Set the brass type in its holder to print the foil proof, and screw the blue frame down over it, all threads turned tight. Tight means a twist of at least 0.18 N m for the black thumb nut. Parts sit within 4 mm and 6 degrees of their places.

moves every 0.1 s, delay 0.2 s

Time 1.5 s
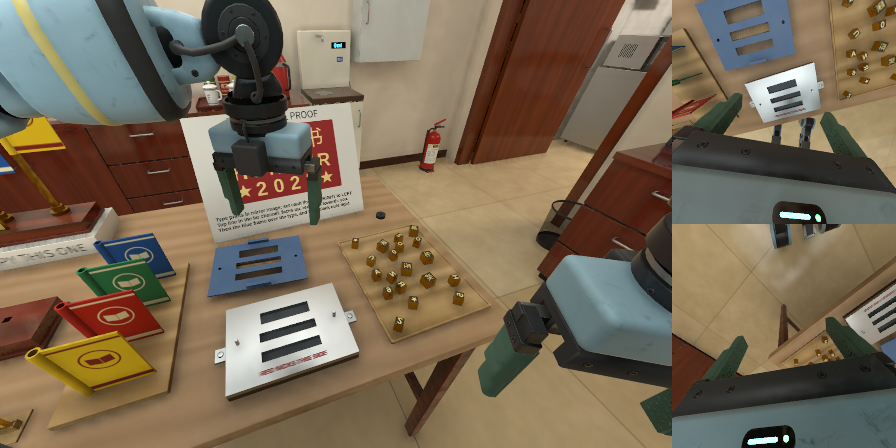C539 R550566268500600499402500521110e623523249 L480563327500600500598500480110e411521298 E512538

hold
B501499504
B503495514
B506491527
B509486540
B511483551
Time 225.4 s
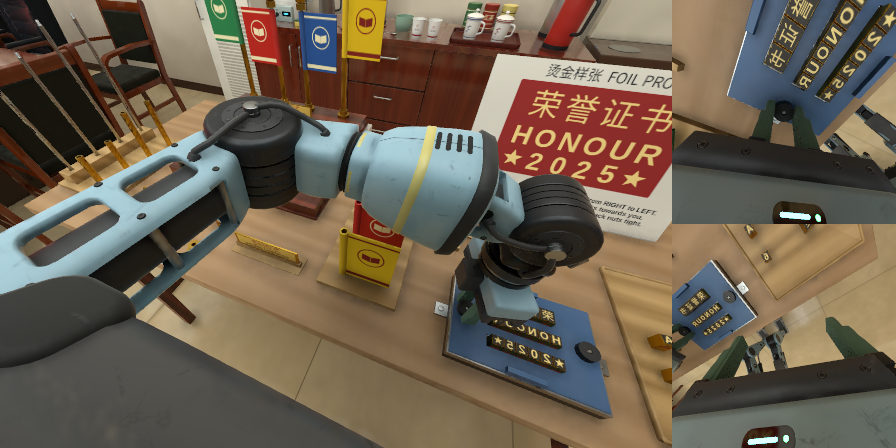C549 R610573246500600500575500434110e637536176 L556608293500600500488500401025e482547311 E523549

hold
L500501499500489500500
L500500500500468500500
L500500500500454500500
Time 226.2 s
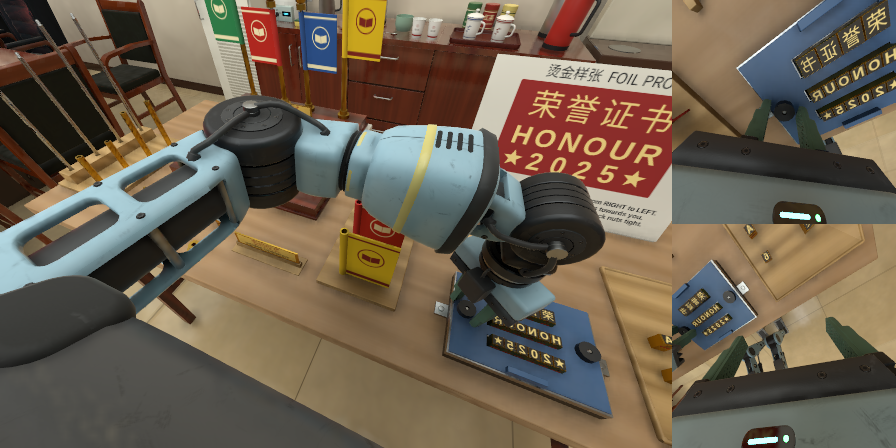C549 R610573246500600500575500434110e637536176 L556608293500600500563501423036e482547311 E523549

L500500500500449500500
L500500500499449500500
L500500500499450500500
L500500500500450500500
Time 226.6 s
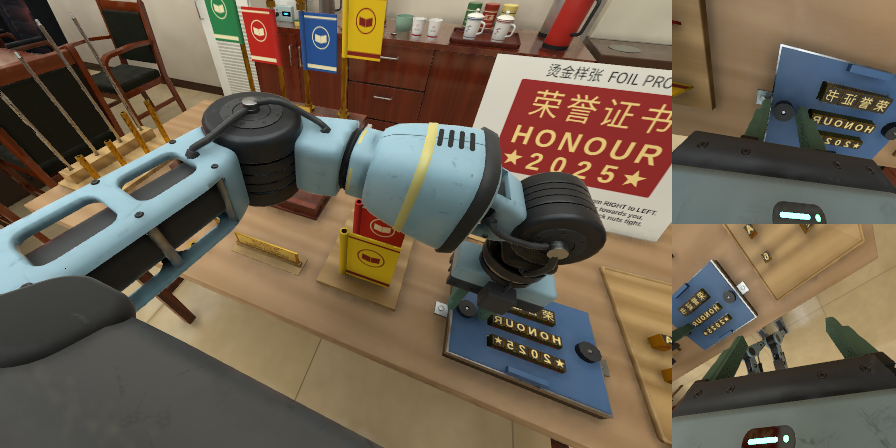C549 R610573246500600500575500434110e637536176 L556608293500600500598500480036e482546311 E523549

L500500500500449500500
L500500499500449500500e502494499
L500500500500449501500
L500500500500449500500
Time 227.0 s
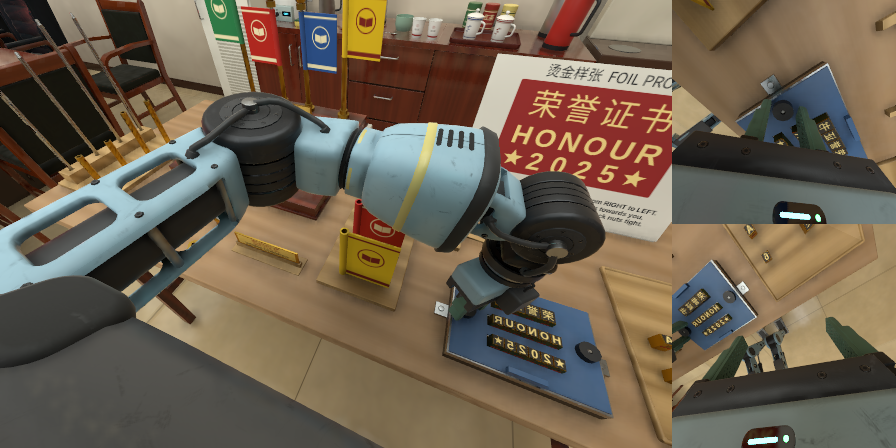C549 R610573246500600500575500434110e637536176 L556608293500600500584500554036e482545311 E523549

L500500500500449500500
L500500500500450500500
L500500500500450500500
L500500500500449500500
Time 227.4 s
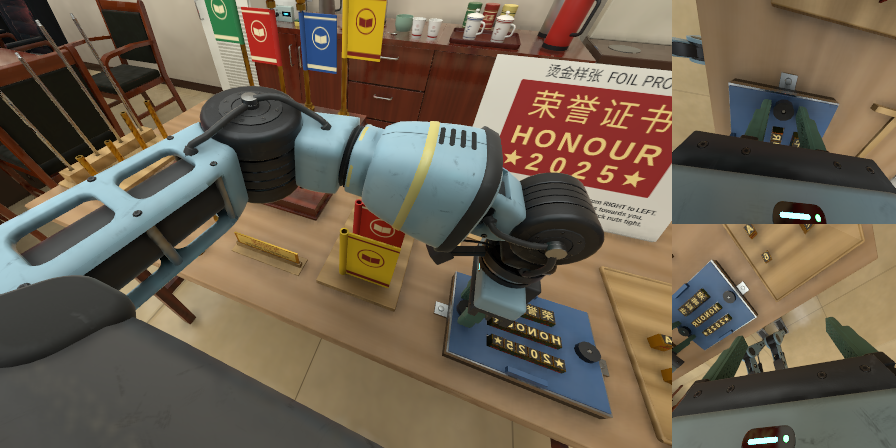C549 R610573246500600500575500434110e637536176 L556608293500600500522500598036e482544311 E523549

L500500500500449501500
L500500500500449501500
L500500500500449500500
L500500500500450500500
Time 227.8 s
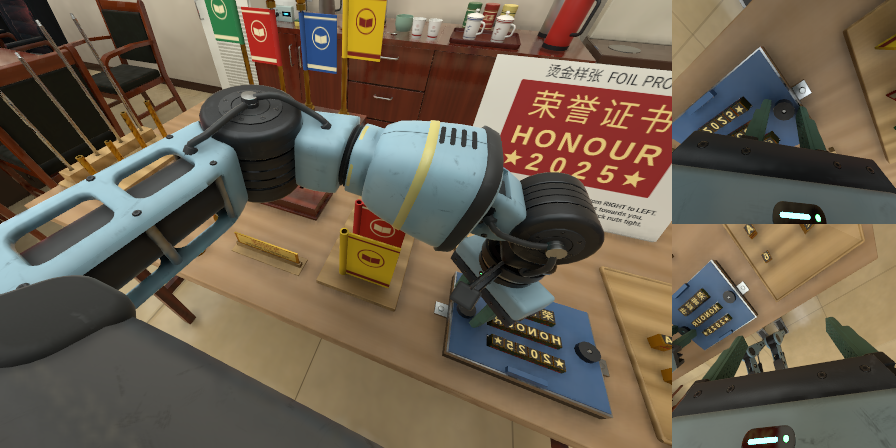C549 R610573246500600500575500434110e637536176 L556608293500600500447500585036e483544311 E523549

L499500500500450500500e500495500
L500500500500449500500
L500500500500449500500
L500500500500449501500
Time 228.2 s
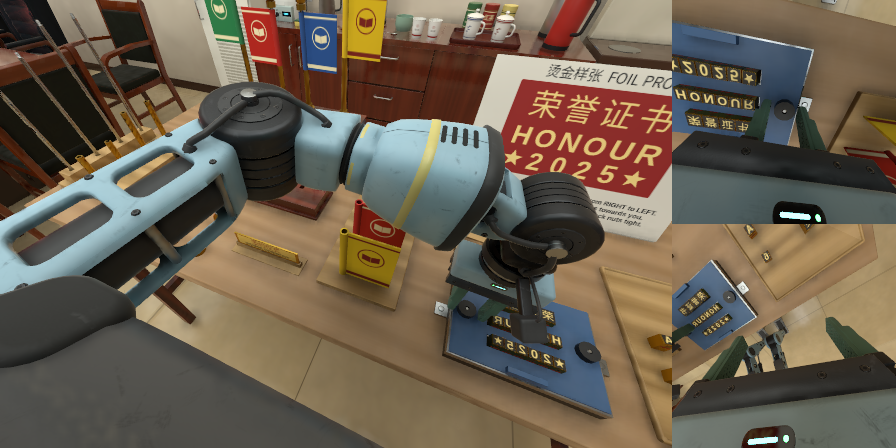C549 R610573246500600500575500434110e637536176 L556608293500600500403500524036e482542311 E523549

L500500500500449501500
L500500500500461500500
L500500500500482500500
hold
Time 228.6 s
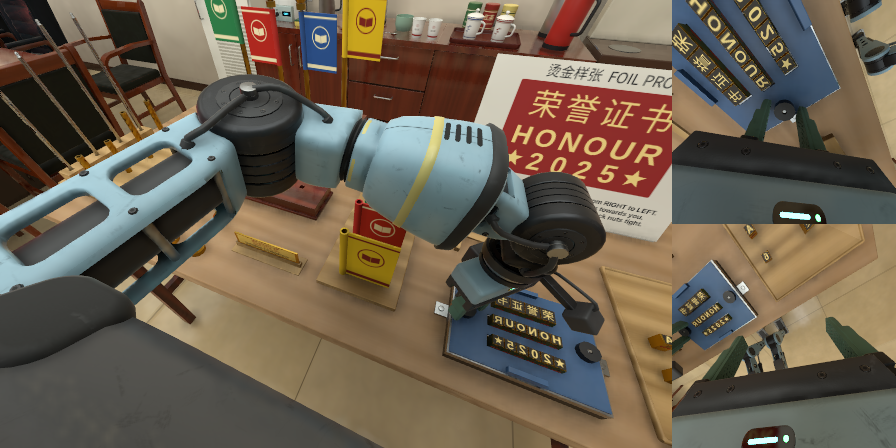C549 R610573246500600500575500434110e637536176 L556608293500600500415500447036e482542311 E523549

hold
L500500500500500500480
hold
hold
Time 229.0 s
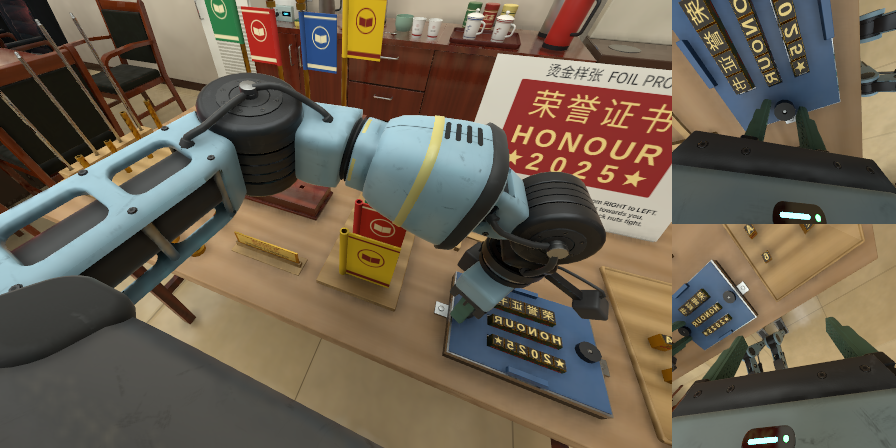C549 R610573246500600500575500434110e637536176 L556608293500600500418500443029e483542311 E523549

hold
hold
hold
L501500500500512500500
L501500500500532500500
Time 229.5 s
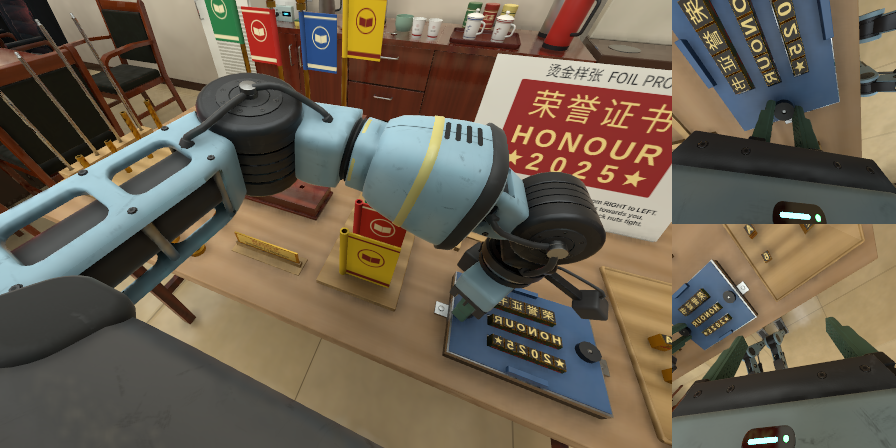C549 R610573246500600500575500434110e637536176 L556608293500600500418500443025e483542311 E523549

L501500500500546499500
L501500500500551499500
L501500500500551500500
L501500500500550500500
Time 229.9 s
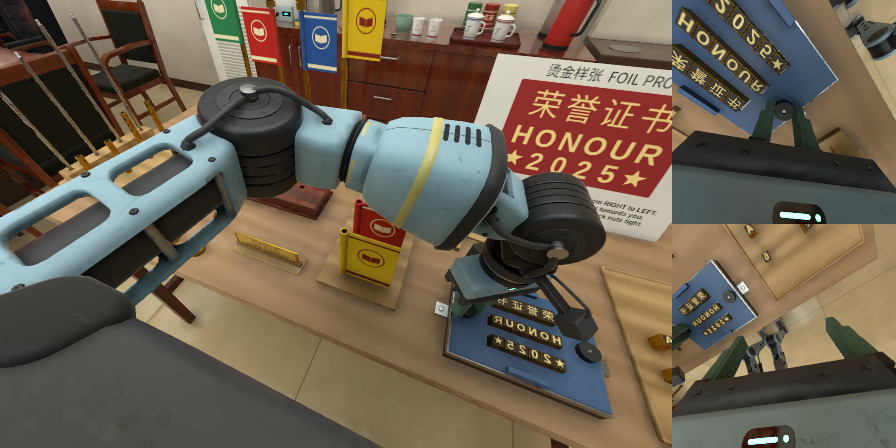C549 R610573246500600500575500434110e637536176 L556608293499600500401499511025e482543311 E523549

L500500500500551499500e498499501
L500500500500551499500
L500500500500551500500
L500500500499551500500
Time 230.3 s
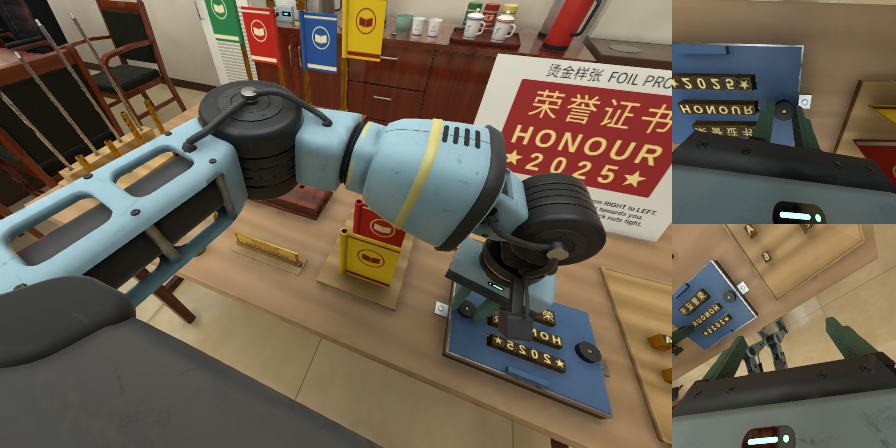C549 R610573246500600500575500434110e637536176 L556608293500600501436499577025e482543311 E523549

L500500500499551500500
L500500500500550500500
L500500500500550500500
L500500501499551500500
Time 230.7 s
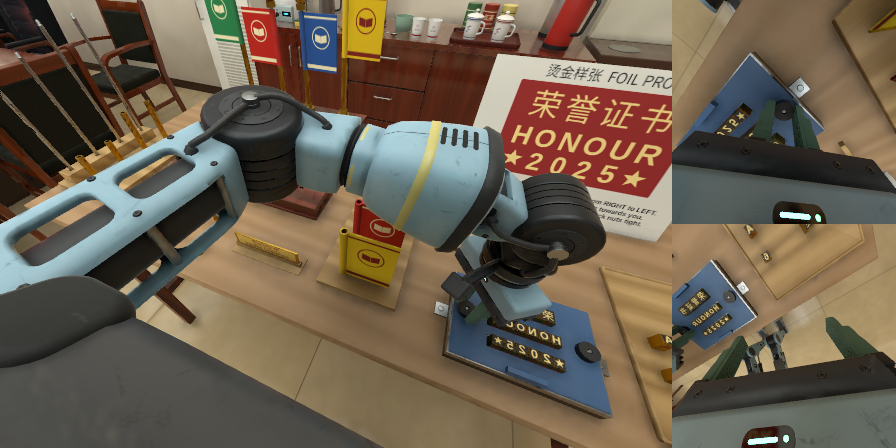C549 R610573246500600500575500434110e637536176 L556608293499600501499499600025e482545311 E523549

L500500501499551500500
L500500501500551499500
L500500501500551499500
L500500501500551500500
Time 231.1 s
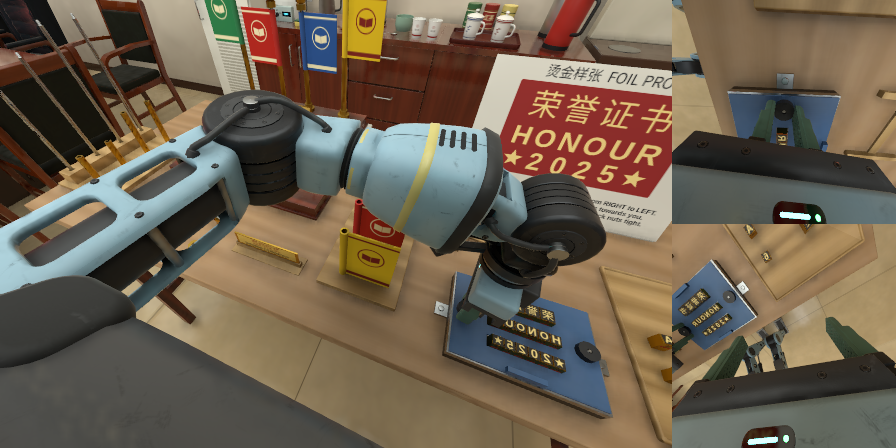C549 R610573246500600500575500434110e637536176 L556608293500600500576500565025e482546311 E523549

L500499501500551500500
L500499501500551500500
L500499501500550500500e500498500
L501499501500550500500
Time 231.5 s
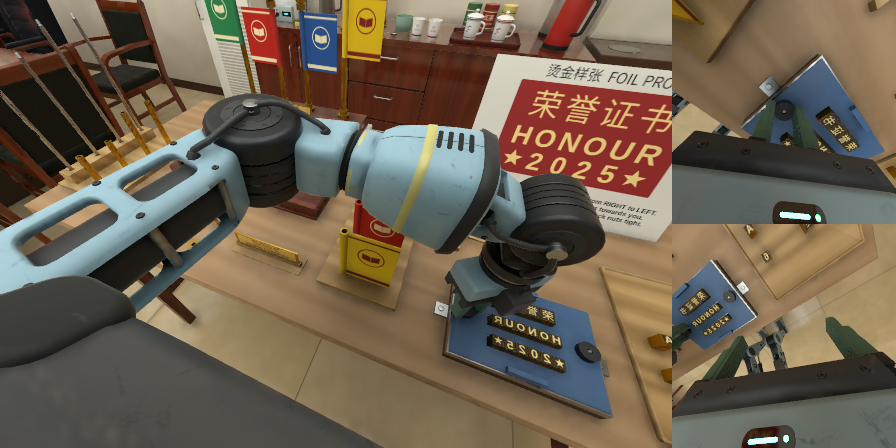C549 R610573246500600500575500434110e637536176 L556608293500600500600500502025e482547311 E523549

L501499501500551500500
L501499501500551500500
L501499501500551500500
L501499501500551500500
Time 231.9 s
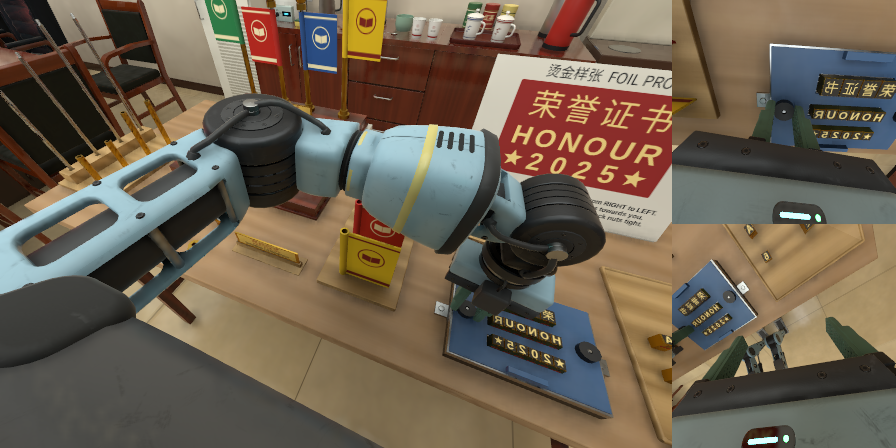C549 R610573246500600500575500434110e637536176 L556608293500600500573501432025e482547311 E523549

L501499501500551500500
L501499501500551500500
L501499501499539500500
L501499501499518500500
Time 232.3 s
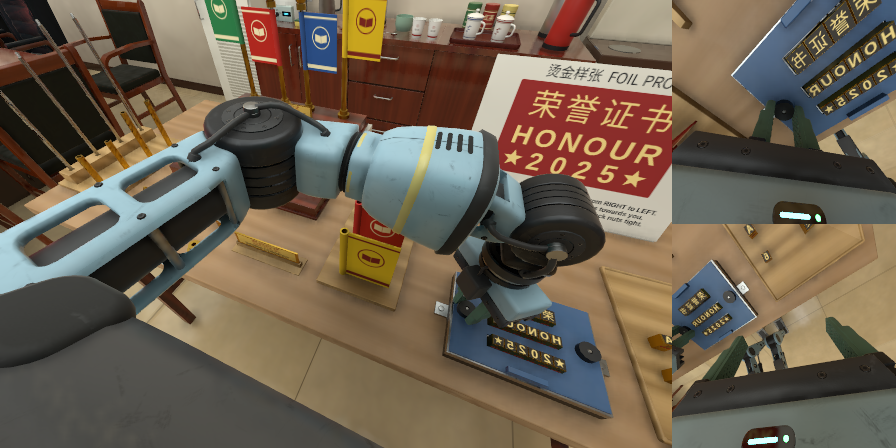C549 R610573246500600500575500434110e637536176 L556608293500600501504501400025e482547311 E523549

hold
L501499501500500499500
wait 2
L501499501500500499511
hold
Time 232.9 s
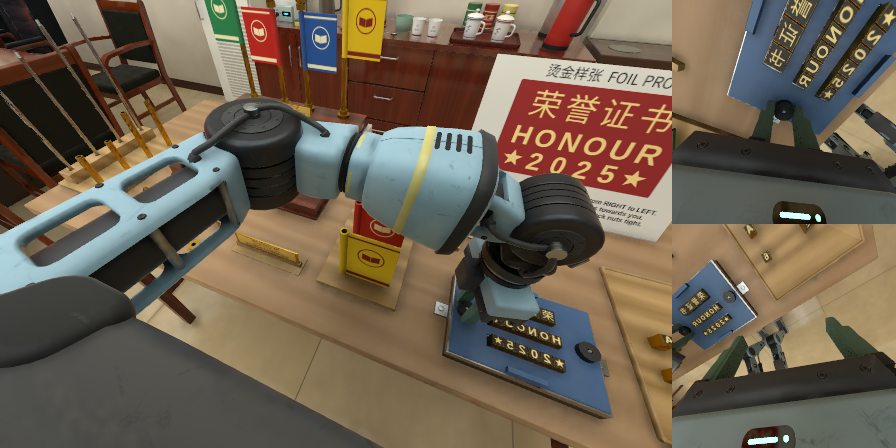C549 R610573246500600500575500434110e637536176 L556608293499600500488500401025e482547311 E523549

hold
L500500500500499500500
L500500499500488500500
L500500499500468500500e500496500
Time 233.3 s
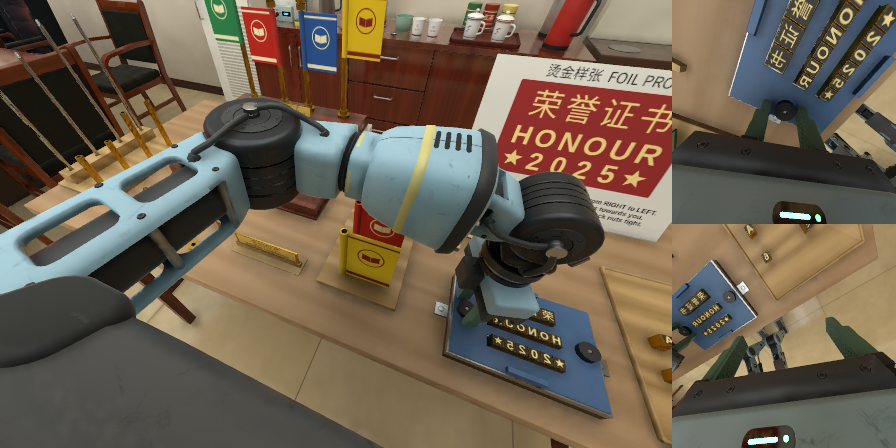C549 R610573246500600500575500434110e637536176 L556608293500600500488500401036e482547311 E523549

L500500500500454500500
L500500500500449500500
L500500500500449500500
L500500500500449500500
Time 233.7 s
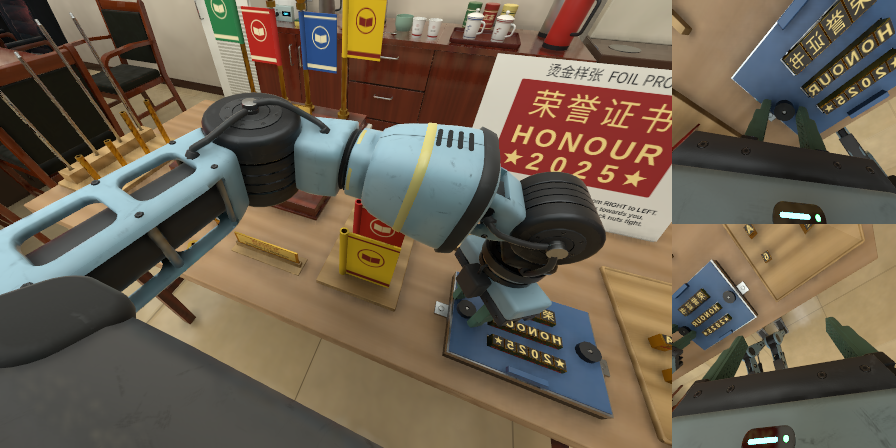C549 R610572246500600500575500434110e637536176 L556608293500600500538500408036e482546311 E523549

L500500500499449500500
L500500500499450500500
L500500500500450501500
L500500500500449501500
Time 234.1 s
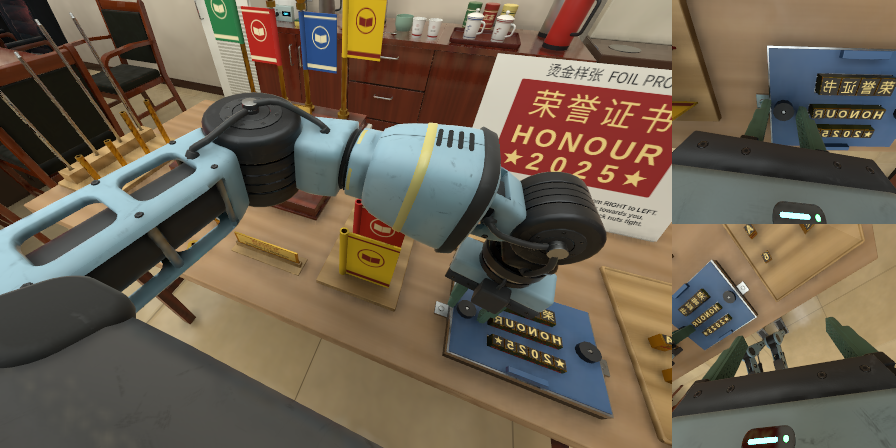C549 R610572246500600500575500434110e637536176 L556608293500600500592500461036e482546311 E523549

L500500500500449500500e500496500
L500500500500449500500
L500500500500449500500
L500500500500449500500
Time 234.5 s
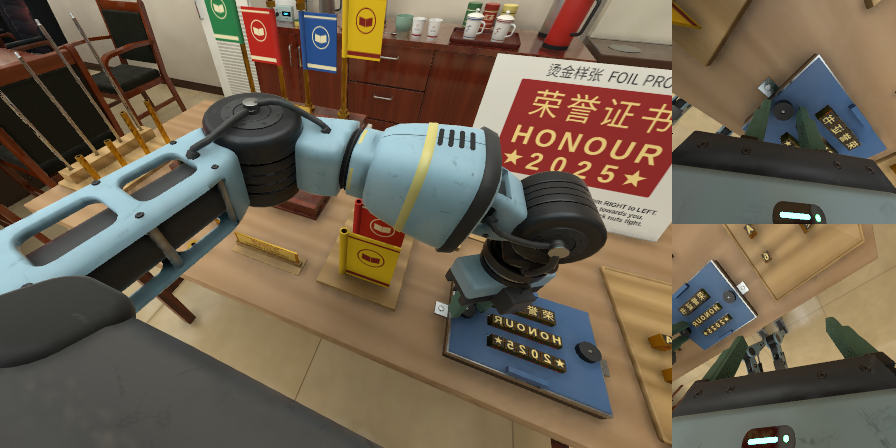C549 R610572246500600500575500434110e637536176 L556608293500600500593500537036e482545311 E523549

L500500500500450500500
L500500500500450500500
L500500500500449500500
L500500500500449500500
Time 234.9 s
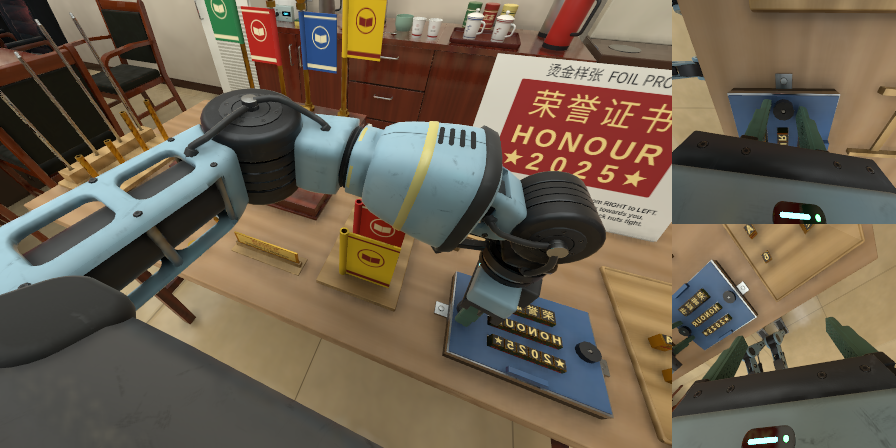C549 R610572246500600500575500434110e637536176 L556608293500600500541500591036e482545311 E523549

L500500500500449501500e501495499
L500500500500449501500
L500500500500450500500
L500501500500450500500
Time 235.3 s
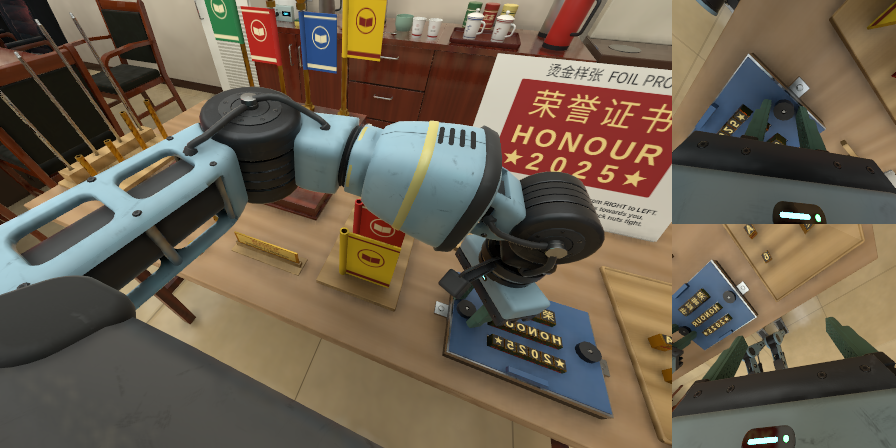C549 R610573246500600500575500434110e637536176 L556608293500600500465500594036e482544311 E523549

L500500500500449501500
L500500500500449501500
L500500500500449500500
L500500500500449500500
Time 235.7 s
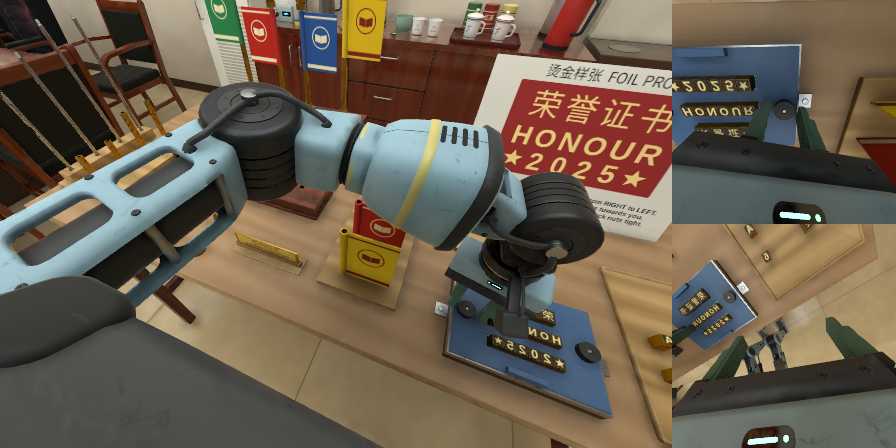C549 R610573246500600500575500434110e637536176 L556608293500600500409500542036e483543311 E523549

L500500500500449500500e502495499
L500500500500450500500
L500499500500461500500
L500500500500481501500
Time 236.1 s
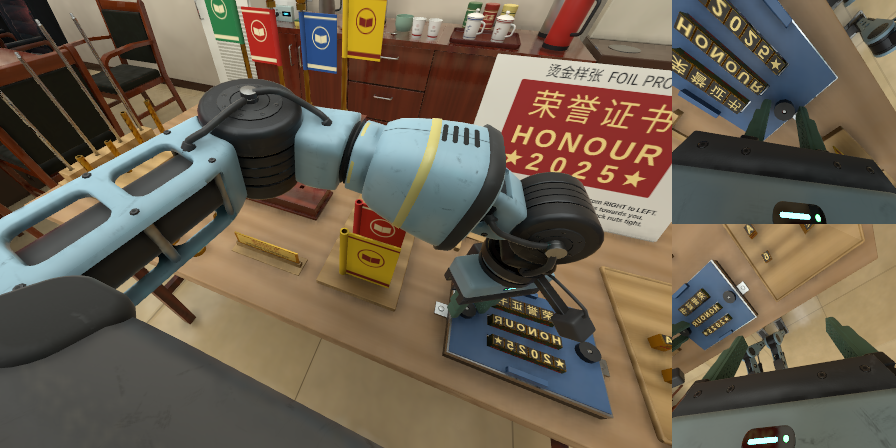C549 R610573246500600500575500434110e637536176 L556608293500600500406500466036e482542311 E523549

hold
hold
L500500500500501500480
hold
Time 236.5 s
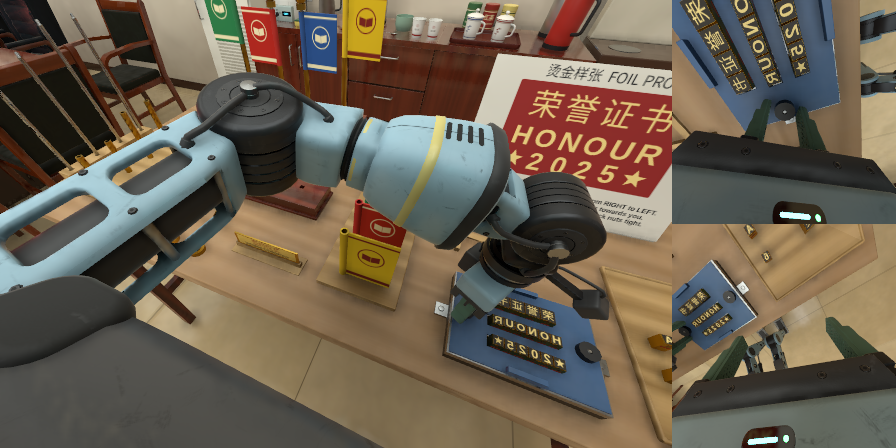C549 R610573246500600500575500434110e637536176 L556608293500600500418500443036e483542310 E523549

hold
hold
L500500500500511499500
L500500500500532499500
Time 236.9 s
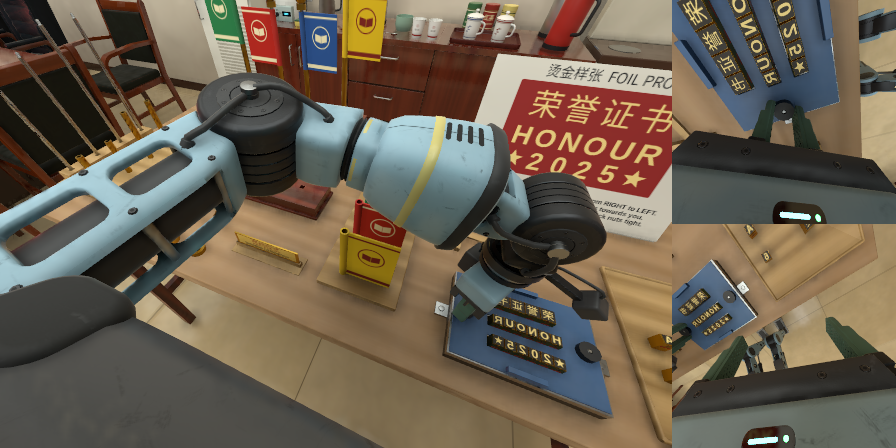C549 R610573246500600500575500434110e637536176 L556608293499600500417499444025e483542310 E523549

L501500500500546500500
L501500500500550500500
L501500500500551499500
L500500500500551499500
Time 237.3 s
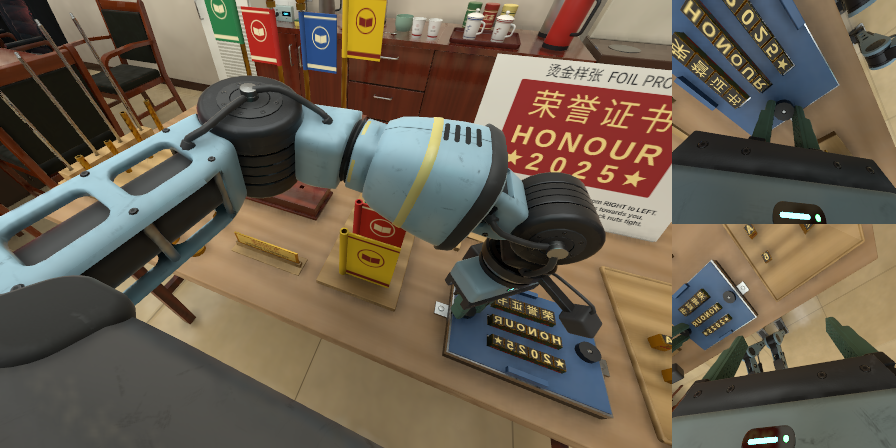C549 R610573246500600500575500434110e637536176 L556608293499600500400499491025e483543311 E523549

L500500500500551499500
L500500500500551499500
L501500500500551499500
L501500500499551499500
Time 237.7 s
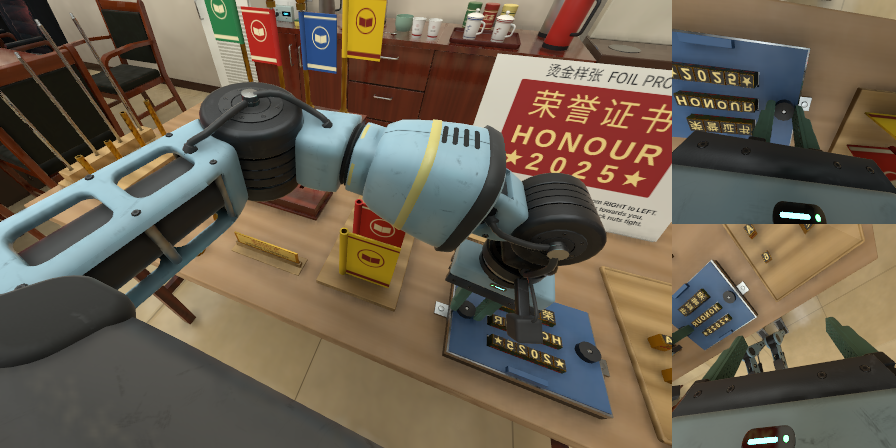C549 R610573246500600500575500434110e637536176 L556608293499600500423499564025e482544311 E523549

L500500500499551500500
L500500501500550500500e500498500
L500499501499550499500
L500499501499551500500
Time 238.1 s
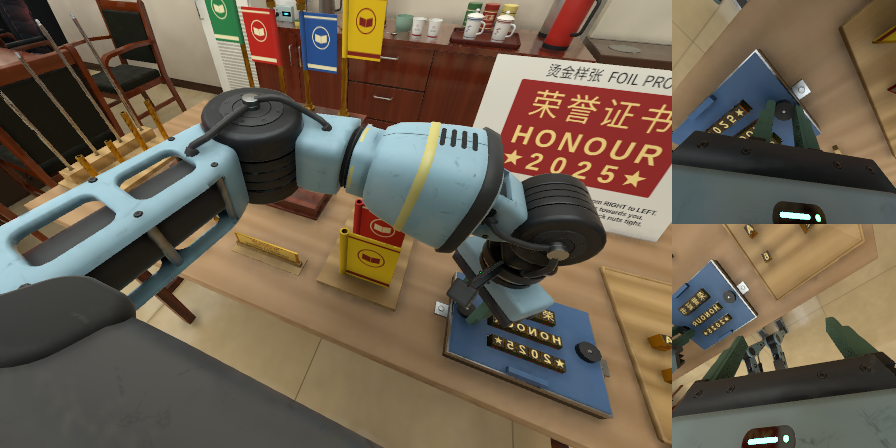C549 R610573246500600500575500434110e637536176 L556608293499600501490499599025e482544311 E523549

L500499501500551500500
L500499501500551500500
L500499501500551500500
L500499501500550500500
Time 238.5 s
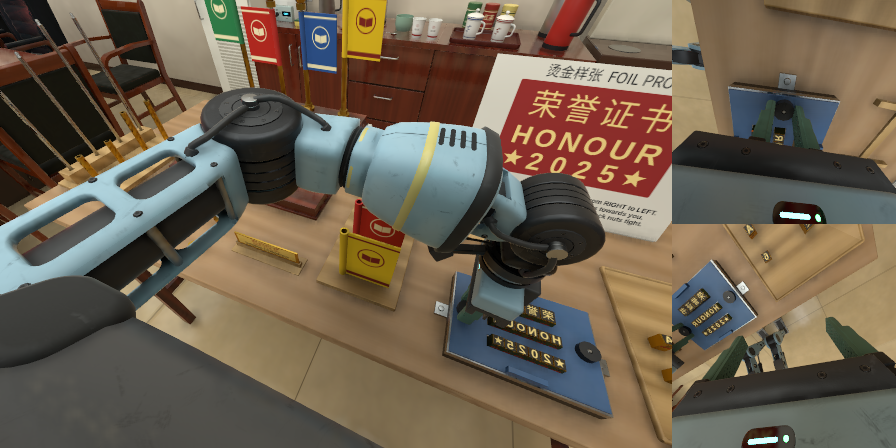C549 R610573246500600500575500434110e637536176 L556608293500600500570500572025e482545311 E523549

L501499501500550500500
L501499501500551499500
L500499501500551499500
L500499501500551500500
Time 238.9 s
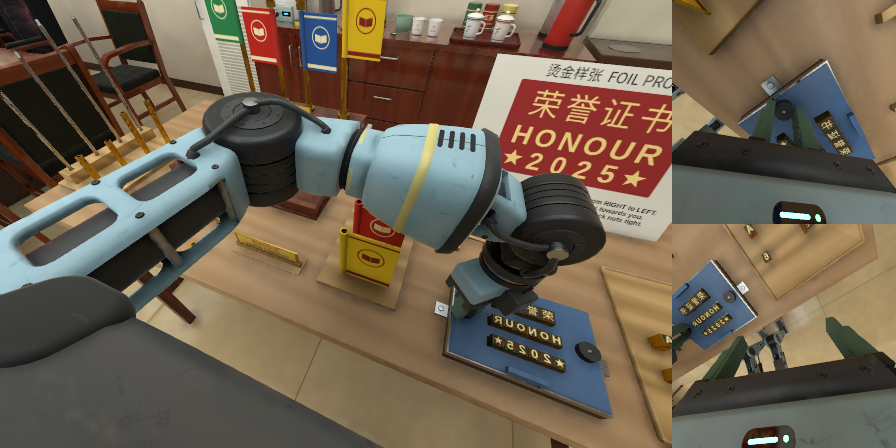C549 R610573246500600500575500434110e637536176 L556608293500600500600500503025e482546311 E523549

L501499501500551500500
L501499501500550499500
L501499501500550499500e500496500
Re501503500 L501499501500551500500
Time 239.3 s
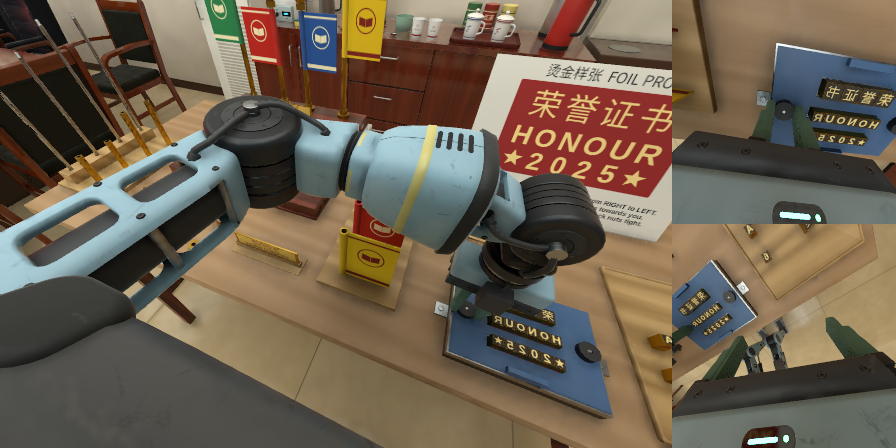C549 R610573246500600500575500434110e637536176 L556608293500600500579501439025e482547311 E523549

L501499501500551500500
L501499501500551500500
L501499501500539500500
L501499501500519500500
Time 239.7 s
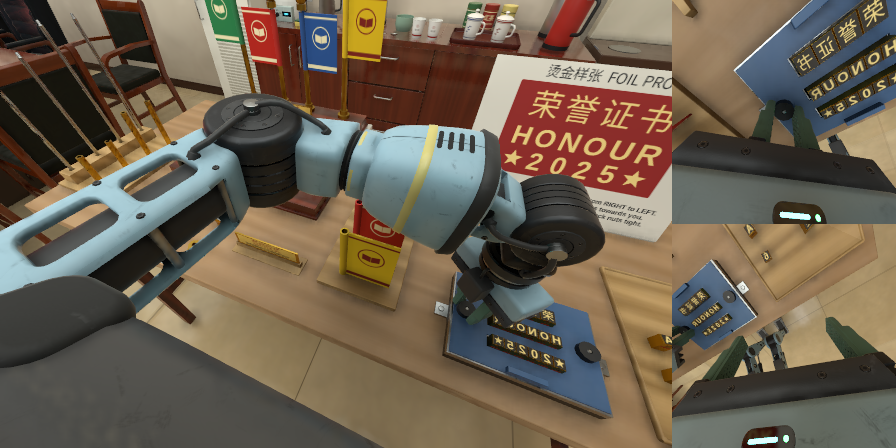C549 R610573246500600500575500434110e637537177 L556608293500600500514501401025e482547311 E523549

hold
hold
L501499501499499500511
hold
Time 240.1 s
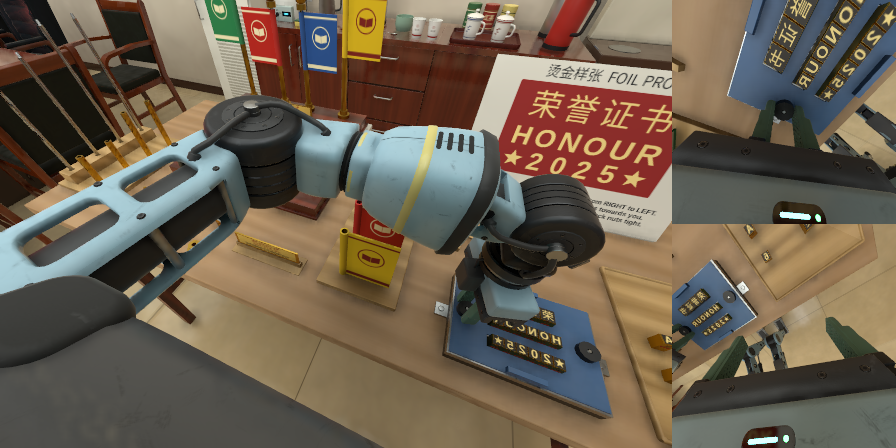C549 R610573246500600500575500434110e637537177 L556608293500600501487501401025e482547311 E523549

hold
hold
L500500499500496500500
L500500499500477500500
